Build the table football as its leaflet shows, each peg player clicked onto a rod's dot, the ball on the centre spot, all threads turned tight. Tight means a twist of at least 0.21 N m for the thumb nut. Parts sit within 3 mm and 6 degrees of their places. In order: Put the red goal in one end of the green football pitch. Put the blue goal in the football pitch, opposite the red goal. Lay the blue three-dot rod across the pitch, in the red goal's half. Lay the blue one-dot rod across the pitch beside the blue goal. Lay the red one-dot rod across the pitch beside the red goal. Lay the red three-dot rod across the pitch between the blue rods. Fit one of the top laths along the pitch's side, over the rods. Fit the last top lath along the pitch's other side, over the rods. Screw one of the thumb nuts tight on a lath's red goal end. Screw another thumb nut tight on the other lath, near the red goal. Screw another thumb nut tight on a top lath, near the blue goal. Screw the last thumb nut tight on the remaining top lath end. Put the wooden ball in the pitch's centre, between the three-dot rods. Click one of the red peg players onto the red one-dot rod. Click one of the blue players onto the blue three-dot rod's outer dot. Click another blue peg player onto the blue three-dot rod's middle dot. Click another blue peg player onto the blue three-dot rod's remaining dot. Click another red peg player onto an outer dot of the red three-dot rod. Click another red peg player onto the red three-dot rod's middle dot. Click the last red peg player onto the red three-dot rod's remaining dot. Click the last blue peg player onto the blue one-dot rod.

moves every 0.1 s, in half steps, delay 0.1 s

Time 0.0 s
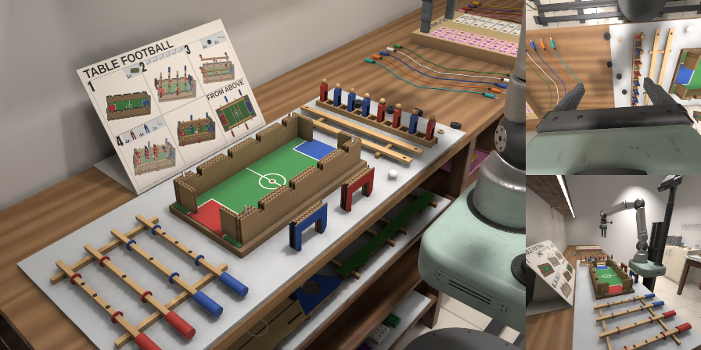C534 R599611564500600500432500427110e613534477

hold
B500495500
B500481500
B499466500
B498458500
B499462500
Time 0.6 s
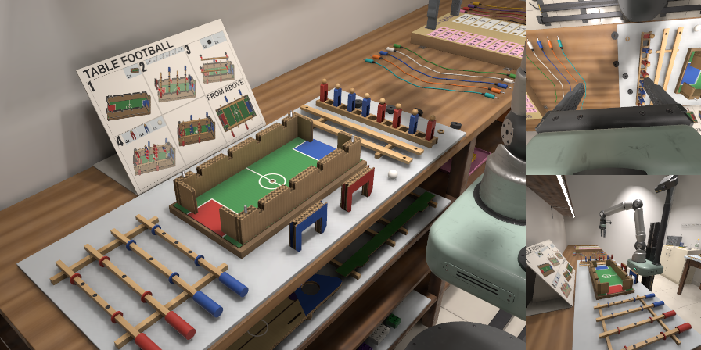C534 R606611571500600500432500427110e618534482

B500475500
hold
hold
hold
hold
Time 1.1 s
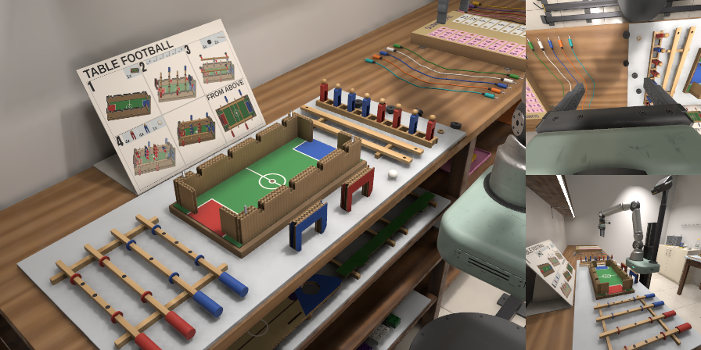C534 R612611577500600500432500427110e626534490

hold
hold
hold
R488506484500492500497
R474514463500484500490
R459522441500476500500
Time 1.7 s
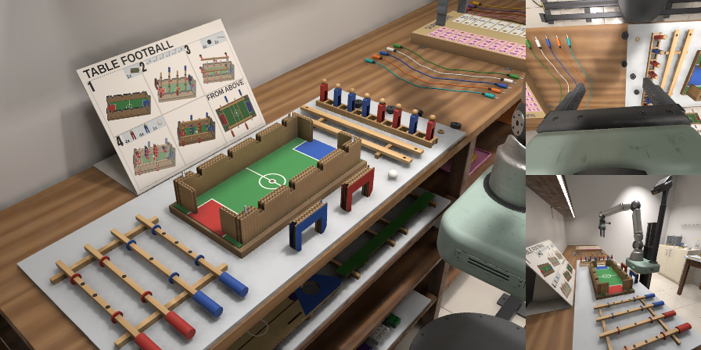C534 R610612575500600500435500424100e626533489

R447530427500468500492
R437536412500460500500
R434538407500458500492
R432538405500458500500
R431540403500458500492
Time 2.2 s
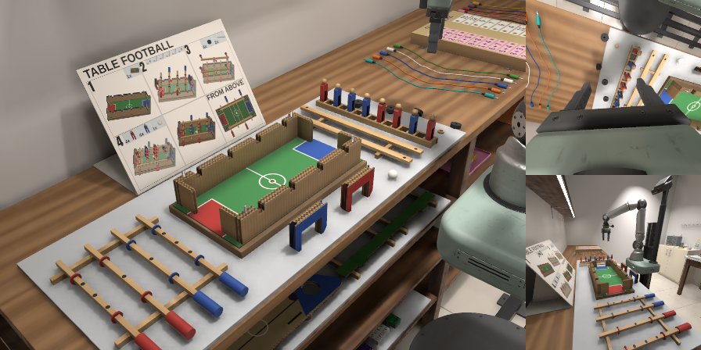C534 R597620555500600500460500408084e625532474

R431540403498456500500
R432538405498456500492
R432538405500458500500
R431538403500458502492
R432540405498458502500
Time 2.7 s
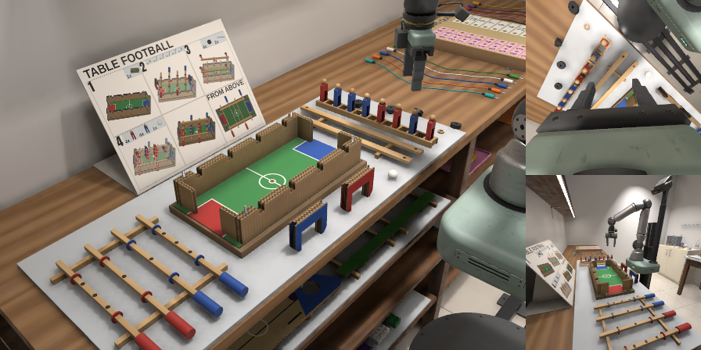C534 R576632526501600501504501400060e626532464

R432540405498458500492
R432540405498458500500
R431538403498458500491
R430538405500458502500
R430538405500458502494
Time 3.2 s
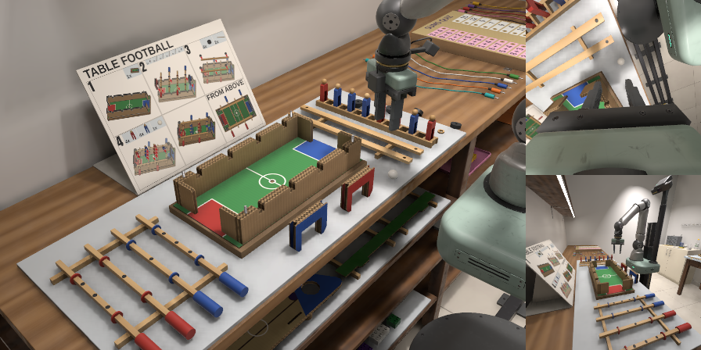C534 R557643499501600500543500410043e625532466

R434536410498460500500
R442532422498464500497
R455524440498472502500
R470516458498482502500e467508535
R483508480e481506523
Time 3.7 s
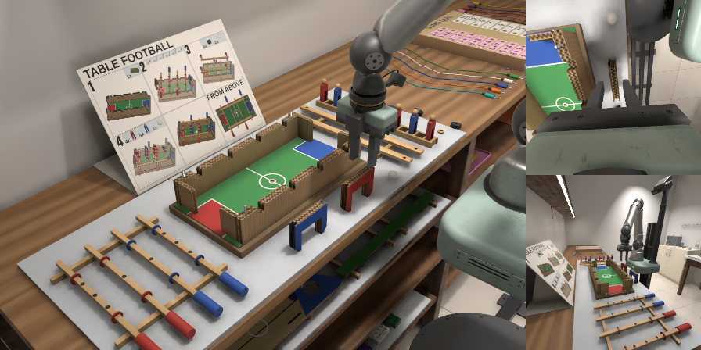C534 R543651480500600501569500428034e612533479

R493504495
R500500498500500500500
hold
hold
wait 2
R500514502
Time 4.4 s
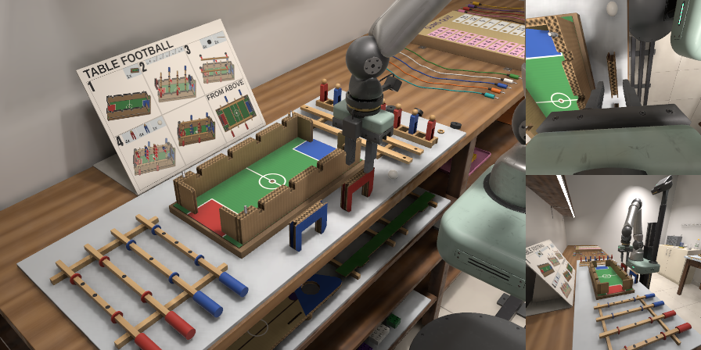C534 R541652477500600500571500430034e610534482

R500530502
R500542500
R500542500
R500534500
R500524500
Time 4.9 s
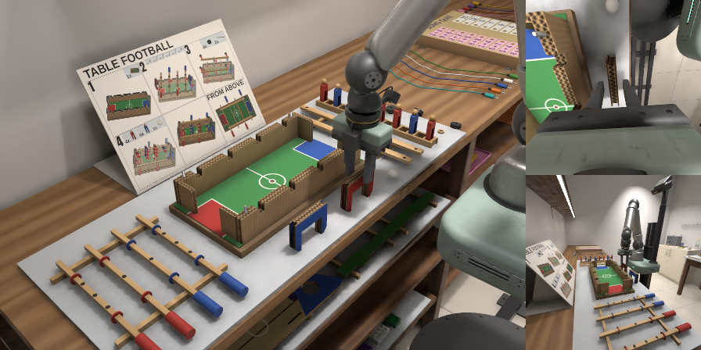C534 R541660477500600500571500430034e603536487

R500512500
hold
hold
R500500500500500500497
R500500500500500500496
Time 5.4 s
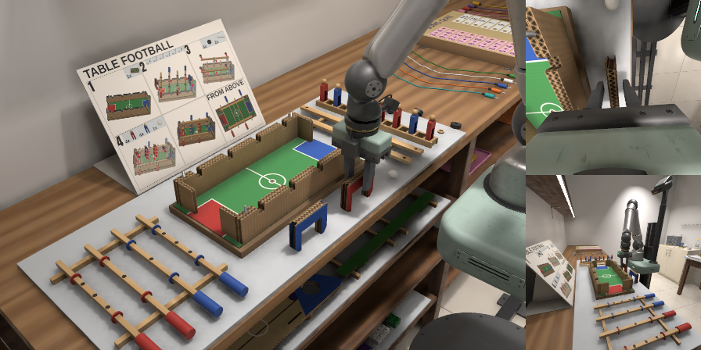C534 R541663477500600500571500430034e601537489

hold
R500500500500500500497
hold
R500500500500500500497
hold
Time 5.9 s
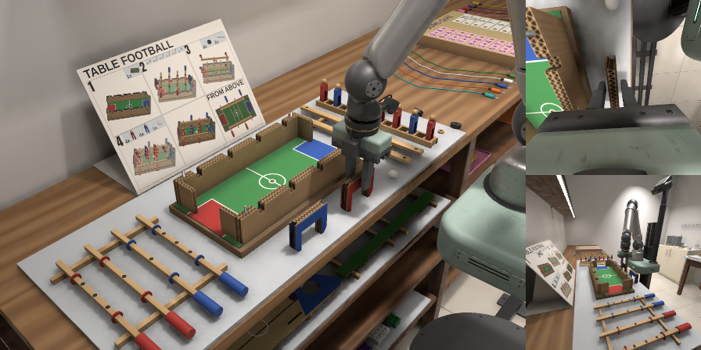C534 R541663477500600500571500430024e601537489

R500500500500500500497
hold
R500500500500500500497
hold
R500500500500500500497
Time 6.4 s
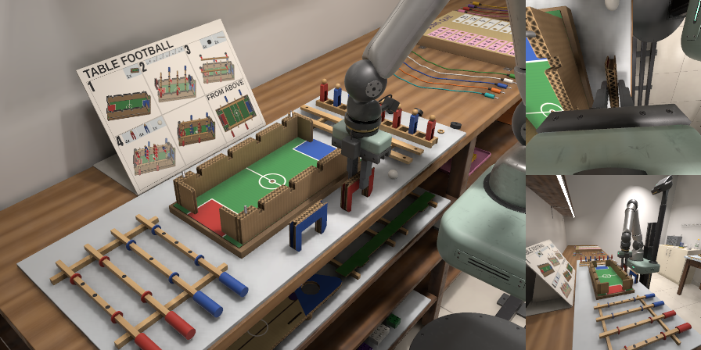C534 R541663477500600500571500430018e601537489

hold
R500500500500500500497
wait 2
R498480500
R496456501500502500500
R488430498500506500500
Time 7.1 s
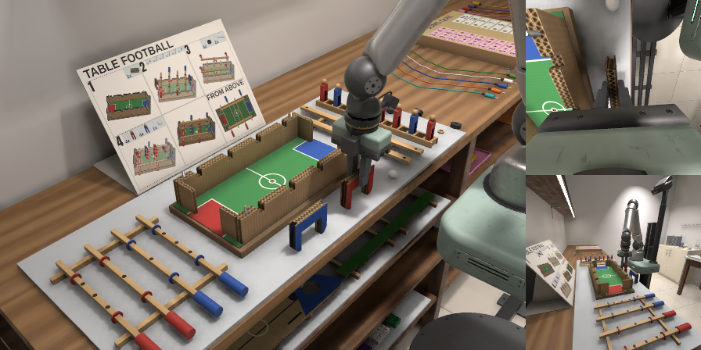C534 R541660477500600500571500430016e602537488

R475412494500514500500
R452408489500528500500
R429418482500544500500
R404442478498556500500
R389466476498564500500
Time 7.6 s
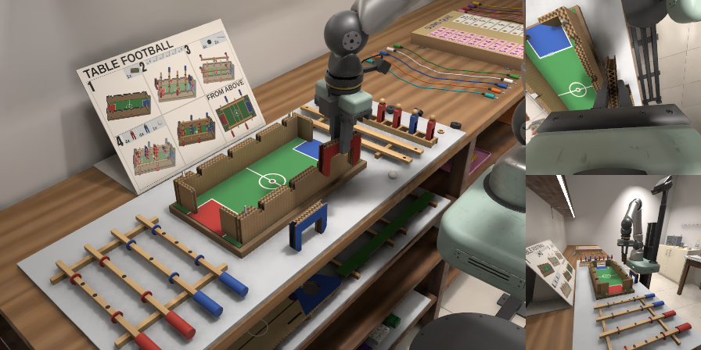C534 R528638474500600500550501414016e608534482

R381486475500570500500
R381498473500570500500
R381502471500570500500
R381504473500570500500
R381504471500570502500
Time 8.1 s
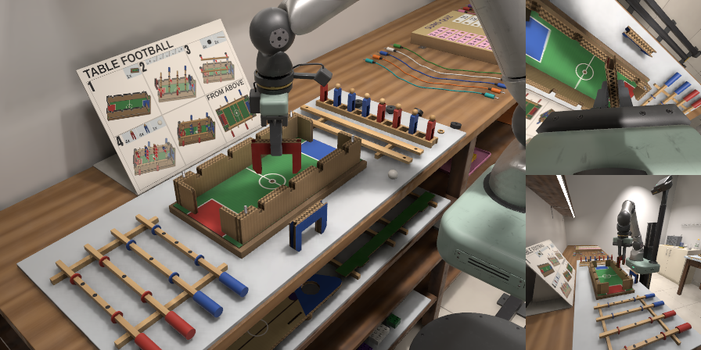C534 R496635467501600500487500401016e582545489

R381504473500570502500
R389508476500564502500
R404516478500556502500
R435524485500538502500
R465530493500520502500
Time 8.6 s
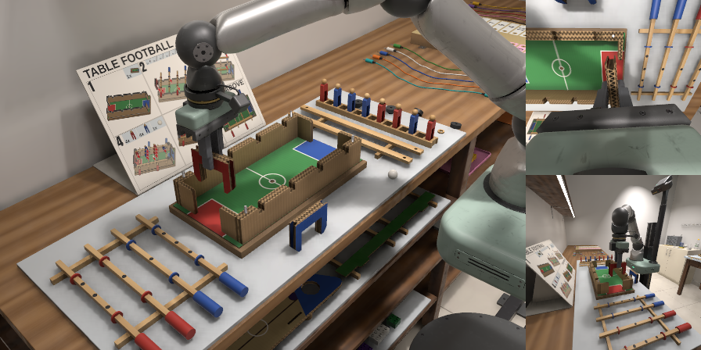C534 R468637460501600500434500425016e556564480

R486520498500508502500
hold
hold
hold
hold
hold
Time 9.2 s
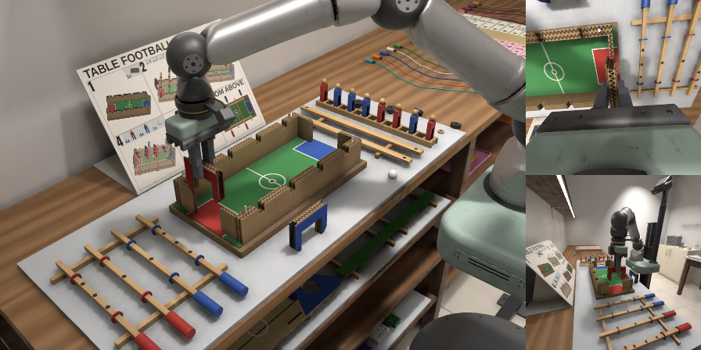C534 R465641459500600500430500428016e552569478

hold
R500506500
R498512500
R498516500
R500518500
R502520500
R500518500
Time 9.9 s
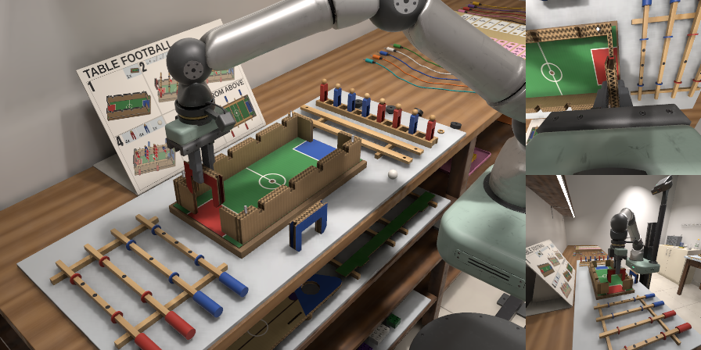C534 R465644459500600500430500428016e552569479

R500510500
R500504500
hold
hold
R500518500
R500536500
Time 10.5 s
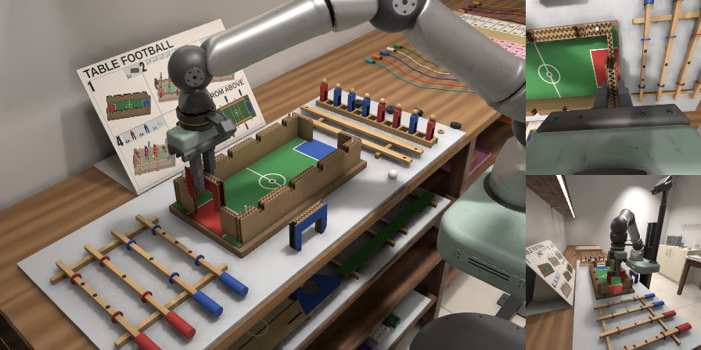C534 R465646459500600500430500428016e551570479

R500544500
R500542500e491514509
R500534500
R500524500
R500510498
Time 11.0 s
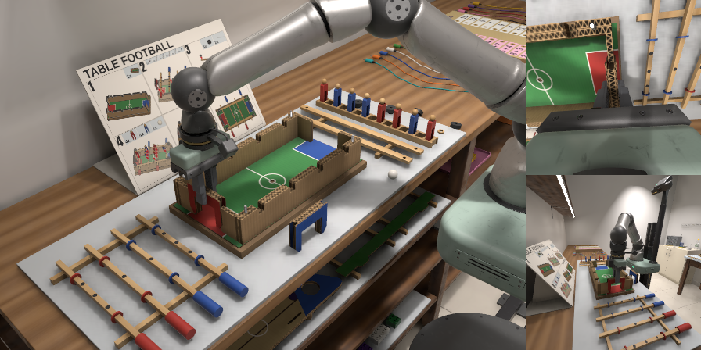C534 R465657459500600500430500428016e549573480

R500504500
hold
hold
R500500500500500500512
hold
hold
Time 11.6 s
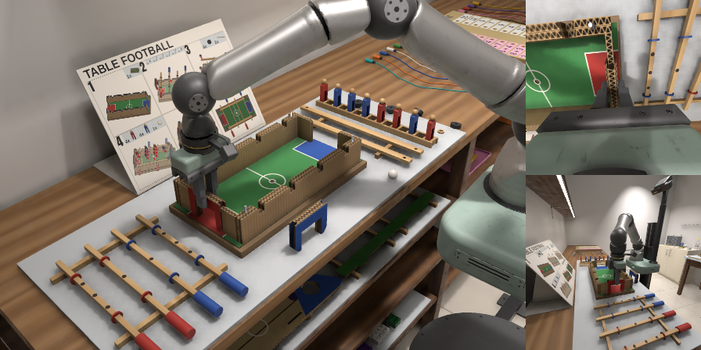C534 R465658459500600500430500428028e549574480

hold
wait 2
R500480500
R500456500
R502426500
R510414497500492500500
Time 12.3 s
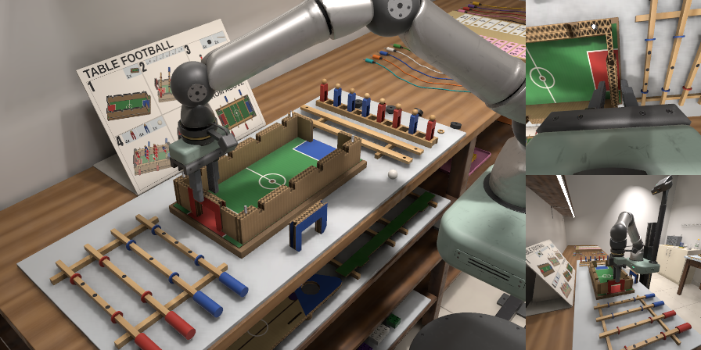C534 R465652459500600500430500428028e550572480

R543434490500458500500
R580472482500424500503
R600504479500408500500
R604524477502404498500e561448530
R604534477502404498500e555460528
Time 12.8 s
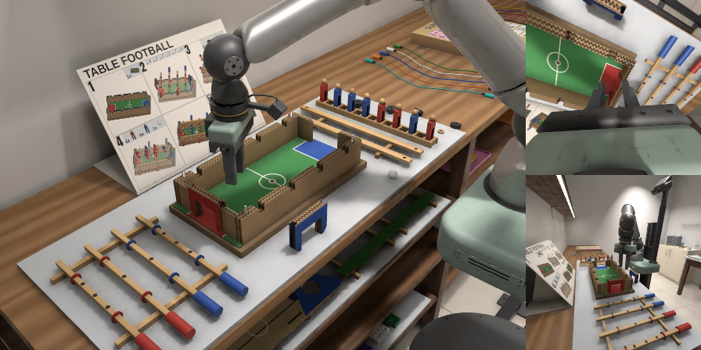C534 R482642455499600500481500402031e563558483

R604534477500404498503e552464525
R600532477500408498500e547470519
R590530481500416500500e539476517
R568524484500436500500
R547514489500458498500
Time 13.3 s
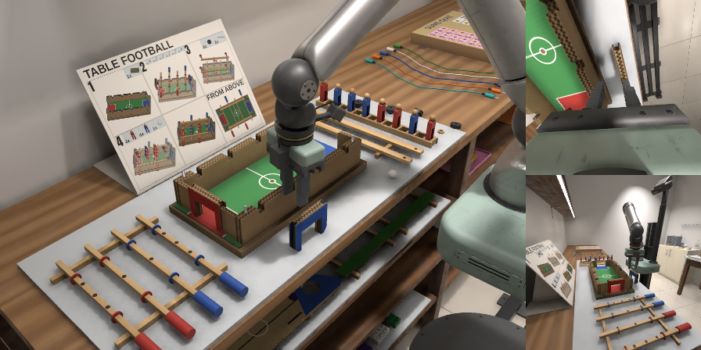C534 R509651450499600500561501421034e577548489

R523508495500478498500
hold
hold
hold
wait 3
R500514498
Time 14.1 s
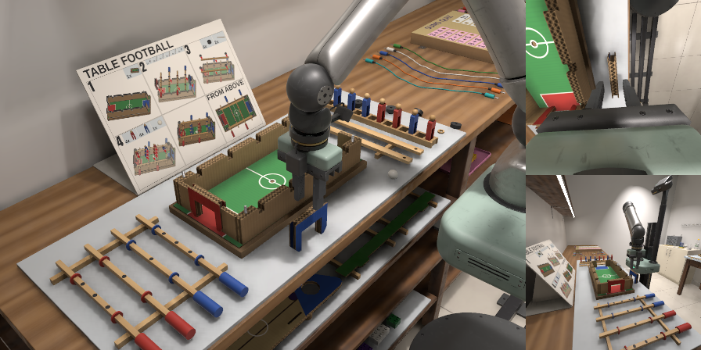C534 R513652449500600500571500430034e579547490

R500530498
R500542500
R500544500
R500534500
R500524500
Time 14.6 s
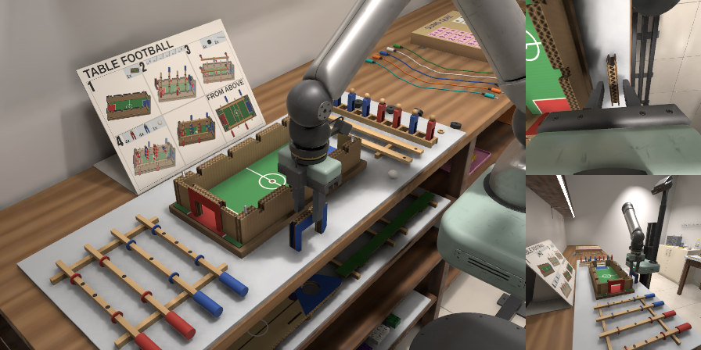C534 R513660448500600500571500430034e575550490

R500512500
hold
hold
R500500500500500500497
R500500500500500500496
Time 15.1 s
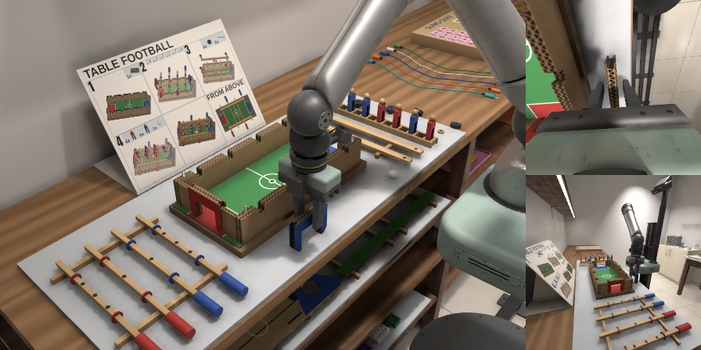C534 R513664448500600500571500430034e573551490

hold
R500500500500500500497
hold
R500500500500500500497
hold
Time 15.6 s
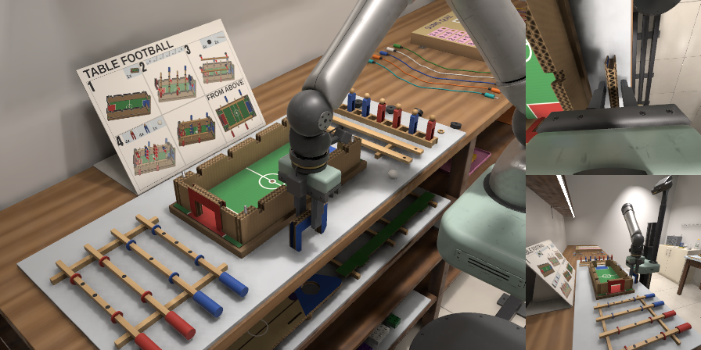C534 R513664448500600500571500430024e573551490

R500500500500500500497
hold
R500500500500500500497
hold
R500500500500500500497
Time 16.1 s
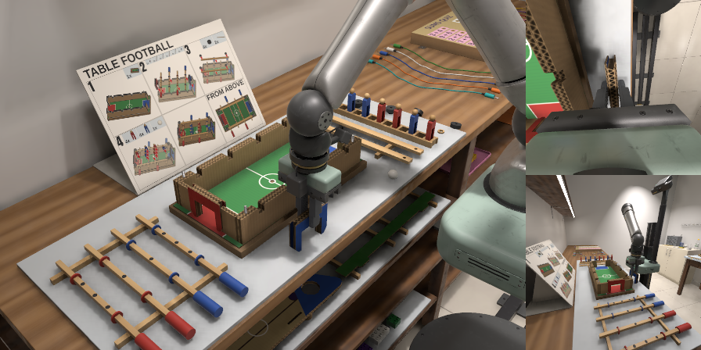C534 R513664448500600500571500430018e573551490

hold
hold
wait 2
R500480502
R501456504500502500500
R502428512500508500500
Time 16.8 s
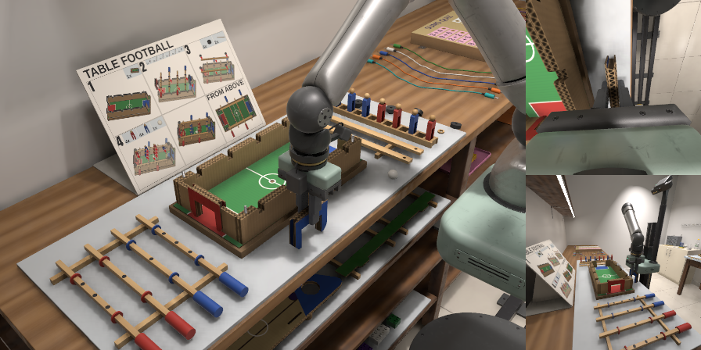C534 R513661449500600500571500430016e574550490

R506412525500516500500
R511408549500528500500
R515416575500542500500
R520440596500556498500
R524466610500564498500
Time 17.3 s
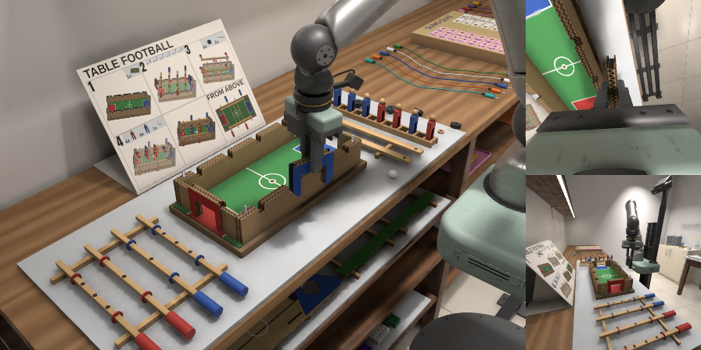C534 R516638462499600500550500413016e591541489

R523488618500568500500
R525498620500568500500
R525502618500568500500
R525502620500570500500
R525502620500570498500
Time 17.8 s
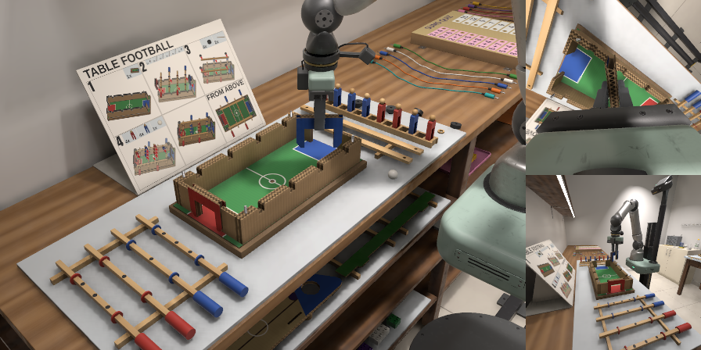C534 R523636494499600500487500401016e603536489

R523502618500568498500
R522506608502562500500e504506530
R522512594502554500500
R514522567500538500500
R507528535500520500500
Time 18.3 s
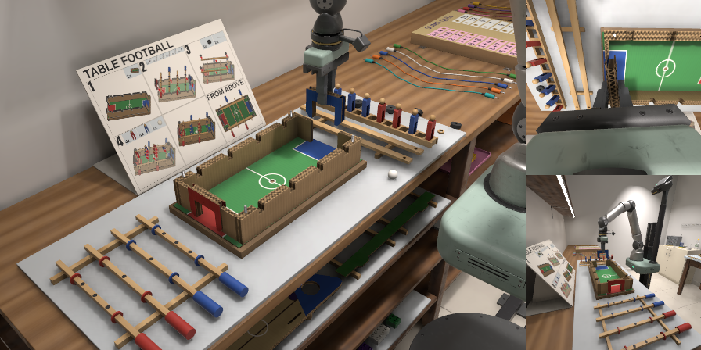C534 R528637521500600500437500422016e605538495

R502520512502508500500
hold
hold
R500500500
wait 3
R500504500
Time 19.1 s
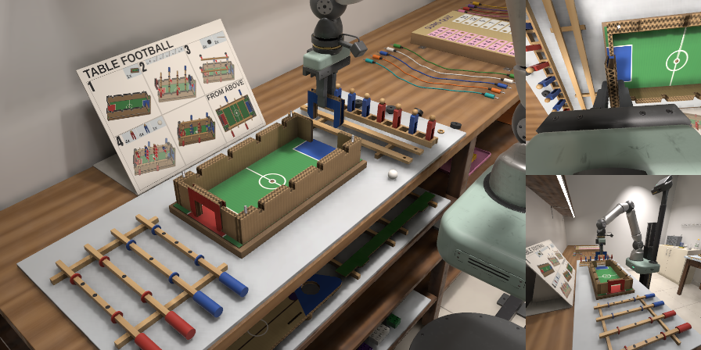C534 R529641526500600500430500428016e604539498

R500510500
R500518500
R500520500
R502520500
R502516500
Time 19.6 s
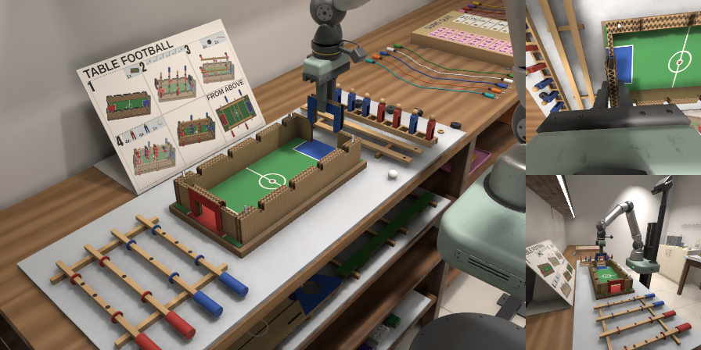C534 R529645526500600500430500428016e602539499

R500510500
hold
hold
hold
R500518500
R500536500
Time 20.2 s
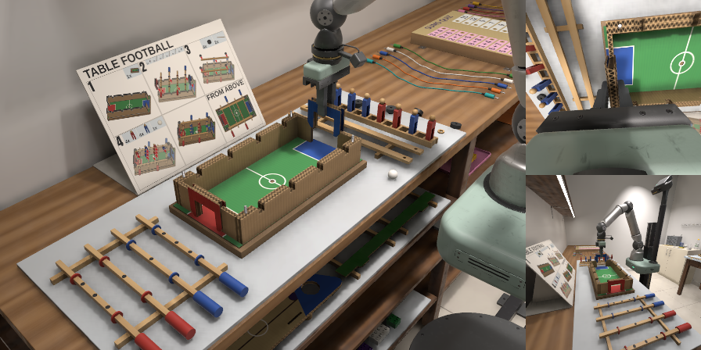C534 R529647526500600500430500428016e602540500

R498544500
R500542500
R500534500
R500524500
hold
